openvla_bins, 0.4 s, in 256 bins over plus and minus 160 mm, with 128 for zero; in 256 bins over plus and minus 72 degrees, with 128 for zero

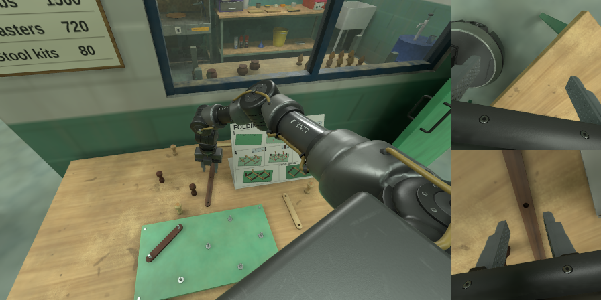R -69 86 874, 0 69 72, 100 6 -6, 44. L -530 475 386, 0 69 72, -63 -56 54, 110. Base. Camera 770, 0 -69 -72

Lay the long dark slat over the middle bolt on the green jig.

129 129 131 128 127 127 101 128 128 128 128 128 128 255 128 128 128
